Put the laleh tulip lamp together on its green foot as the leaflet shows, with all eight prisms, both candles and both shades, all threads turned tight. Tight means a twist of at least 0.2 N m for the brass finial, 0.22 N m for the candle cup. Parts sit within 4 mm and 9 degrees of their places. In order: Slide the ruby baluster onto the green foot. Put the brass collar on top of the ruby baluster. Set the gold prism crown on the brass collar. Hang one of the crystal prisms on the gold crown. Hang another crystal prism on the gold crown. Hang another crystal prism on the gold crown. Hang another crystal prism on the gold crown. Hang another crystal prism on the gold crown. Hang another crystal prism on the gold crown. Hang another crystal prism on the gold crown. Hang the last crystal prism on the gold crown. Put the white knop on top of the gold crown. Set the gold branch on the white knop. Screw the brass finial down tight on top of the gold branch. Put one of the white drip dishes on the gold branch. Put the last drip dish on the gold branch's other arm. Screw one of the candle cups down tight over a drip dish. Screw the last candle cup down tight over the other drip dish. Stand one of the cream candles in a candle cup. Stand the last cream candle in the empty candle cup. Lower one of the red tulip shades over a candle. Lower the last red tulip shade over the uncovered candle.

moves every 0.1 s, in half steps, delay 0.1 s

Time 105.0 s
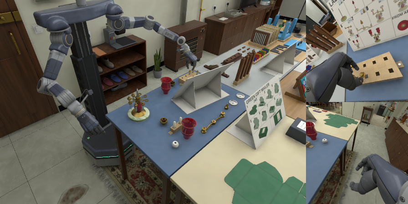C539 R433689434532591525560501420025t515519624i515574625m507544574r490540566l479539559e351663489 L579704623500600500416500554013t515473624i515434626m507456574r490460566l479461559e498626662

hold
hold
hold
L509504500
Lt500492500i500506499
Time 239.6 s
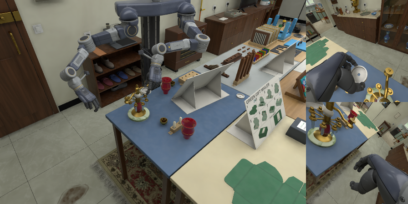C539 R410690479501600501585499448036t515521624i523572626m506572625r490540566l478539559e395627564 L488661486460591492479500598035t515487624i515420625m506455562r490457556l478458551e575623553

L402512490e382486499
L422518492e397490506
L452524495
L480522496
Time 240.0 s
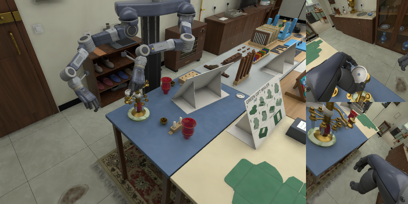C539 R410690479501600501585499448036t515521624i523572626m506572625r490540566l478539559e395627564 L468663484460591492479500598035t515487624i515420625m506455562r490457556l478458551e553621552

L498512498
L504504499
hold
hold
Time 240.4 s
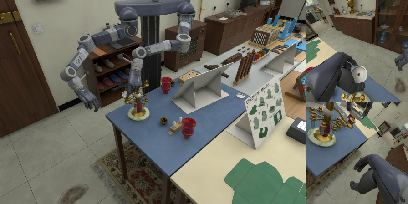C539 R411690479501600501585499448036t515521624i523572626m506572625r490540566l478539559e395627564 L463666484460591492479500598035t515487624i515420625m506455562r490457556l478458551e549622553

hold
hold
L502500502
hold
hold
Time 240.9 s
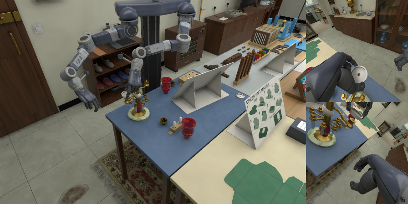C539 R410690479501600501585499448036t515521624i523572626m506572625r490540566l478539559e395627564 L463666484460591491479500598035t515487624i515420625m506455562r490457556l478458551e549622553

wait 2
L505504497
L505506495
L505508495502500502500
L505508497
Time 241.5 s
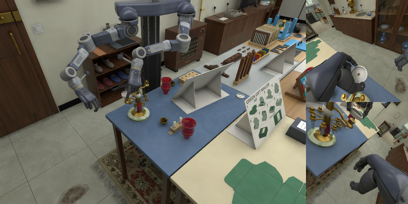C539 R410690479501600501585499448036t515521624i523572626m506572625r490540566l478539559e395627564 L463666483460591491479500598035t515487624i515420625m506455562r490457556l478458551e549622553

L505510497
L504512499
L502514500
L504514501
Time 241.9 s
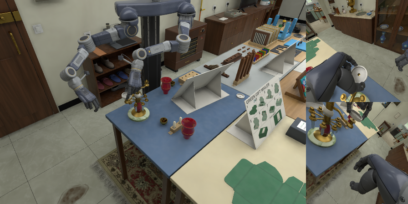C539 R410690479501600501585499448036t515521624i523572626m506572625r490540566l478539559e395627564 L463668483459591492479499598035t515487624i515420625m506455562r490457556l478458551e549623553

L504516501
L504520499
L502502498500500500500
hold
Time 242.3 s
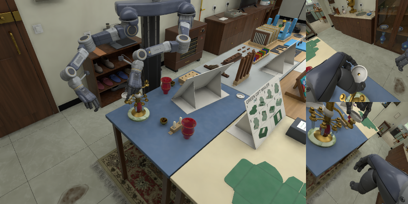C539 R410690480501600501585499448036t515521624i523572626m506572625r490540566l478539559e395627564 L463668483459591492479500598035t516487624i515420625m506455562r490457556l478458551e549624553

hold
hold
hold
hold
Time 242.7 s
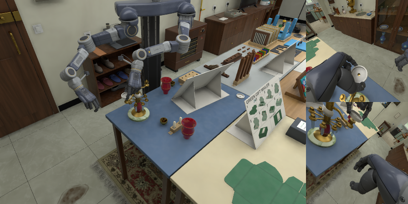C539 R410690479501600501585499448036t515521624i523572626m506572625r490540566l478539559e395627564 L463668483459591492479500598035t516487624i515420625m506455562r490457556l478458551e549624553

hold
L506506499502500498500
L507508497
L509508497
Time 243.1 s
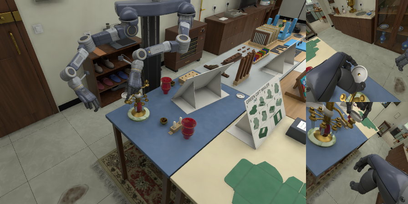C539 R410690479501600501585499448036t515521624i523572626m506572625r490540566l478539559e395627564 L463668483460591492479499598035t516487624i515420625m506455562r490457556l478458551e549624553

L508508501
L506508503
L504508503
L501508504
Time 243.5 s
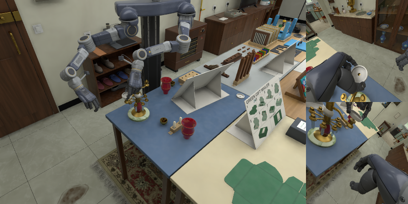C539 R410690479501600501585499448036t515521624i523572626m506572625r490540566l478539559e395627564 L463668483460591492479499598035t516487624i515420625m506455562r490457556l478458551e549624553

hold
L500510502500500500500
L498508500
L496508499
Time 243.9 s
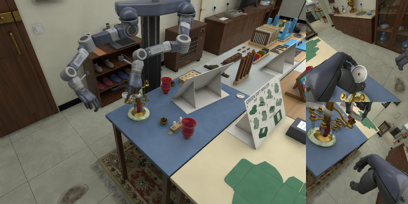C539 R411690480501600501585499448036t515521624i523572626m506572625r490540566l478539559e395627564 L463668483460591492479499598035t516487624i515420625m506455562r490457556l478458551e549624553

L496508497
L501504494
L505502495
R504500501 L507504495
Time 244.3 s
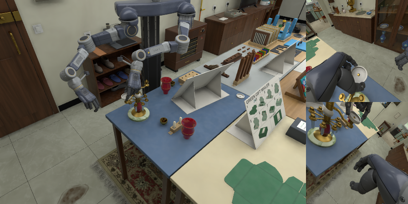C539 R410690479501600501585499448036t515521624i523572626m506572625r490540566l478539559e395627564 L462669483460591492479499598035t515488624i515421625m506455562r490457556l478458551e548624553

L509506496
L509506496
L509504496
L506504499
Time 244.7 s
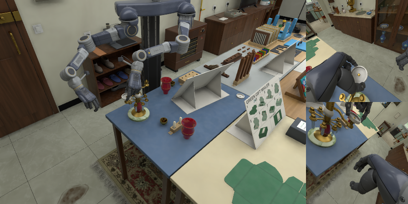C539 R410690480501600501585499448036t515521624i523572626m506572625r490540566l478539559e395627564 L463670483460591492479499598035t515488624i515421625m506455562r490457556l478458551e548625553

L504504501
L504504501
hold
hold
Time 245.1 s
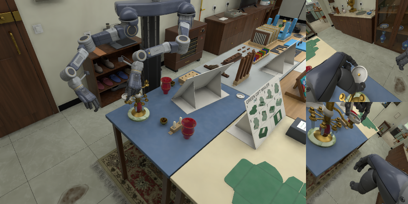C539 R410690479501600501585499448036t515521624i523572626m506572625r490540566l478539559e395627564 L463670483460591492479499598035t515488624i515421625m506455562r490457556l478458551e548625553

hold
L504506501
L504510501
L504510499
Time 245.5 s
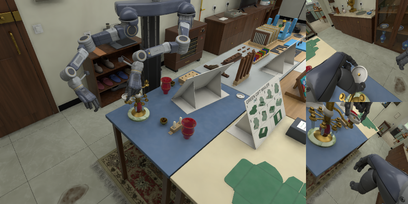C539 R410690479501600501585499448036t515521624i523572626m506572625r490540566l478539559e395627564 L463671483460591492479499598035t515488624i515421625m506455562r490457556l478458551e548625553

hold
hold
Lt500487499i501511499
Lt500495500i500504500
Lt500501500i500499500
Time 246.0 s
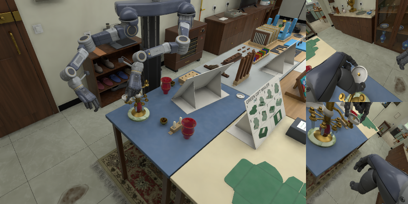C539 R410690480501600501585499448036t515521624i523572626m506572625r490540566l478539559e395627564 L463671483460591492479499598035t515488624i515421625m506455562r490457556l478458551e548625554

Lt500502500i500498500
Lt500503500i500497500
L504500501t500504500i500496500
L508490501t500508500i500491500m500501505r500501502l500501501
L516478501t500505500m500501506r500502506l501502505
L530462501500498500500m500500506r500502504l500501504
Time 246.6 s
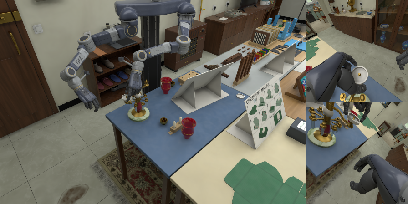C539 R410690479501600501585499448036t515521624i523572626m506572625r490540566l478539559e395627564 L464669483460591492479499598046t515496624i515413625m506455565r490458557l478459551e549625553

L547450500500496498500m500500506r500503504l500501503
L572458495500494498500m500501505r500502504l500500502e542474491
L594474488500494498500m500501504e556478492
L607488483503494496500l501500502e565488500
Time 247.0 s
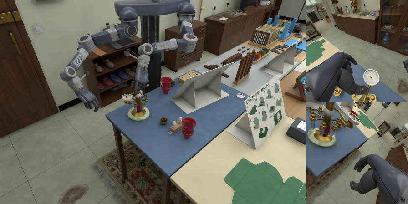C539 R410690480501600501585499448036t515521624i523572626m506572625r490540566l478539559e395627564 L476660483461592490476500597049t515497624i515410625m506456572r490461563l478460556e558622552

L611498483503492496500m500500501r500499502e562494503
L609504491500492498500m500500501l500500502e568496508
L610504499500492498500l500500502e569498512
L610502508503492496500e566496516
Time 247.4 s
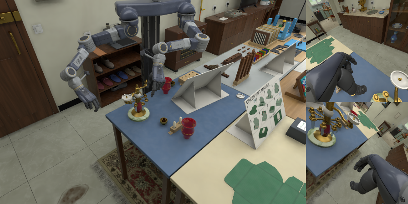C539 R411690479501600501585499448036t515521624i523572626m506572625r490540566l478539559e395627564 L500659480463592489470500595049t515497624i515410625m506456574r490460565l478460558e577622553

L609504514503492496500r500500501e569496523
L606504519501492496500e566496526
L608504523503492496500e567496532
L607504525503492496500e565496536
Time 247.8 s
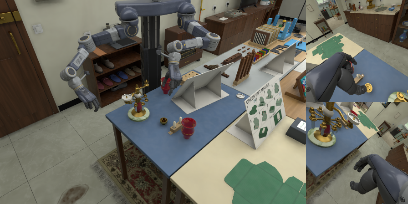C539 R410690479501600501585499448036t515521624i523572626m506572625r490540566l478539559e395627564 L523658484467593487464500593049t515497624i515410625m506456574r490460566l478460559e595623559

L605504529502492498500e564498542
L604504531502492498500e561496546
L606504531503492496500e558492549
L606504531503492496500e554494552
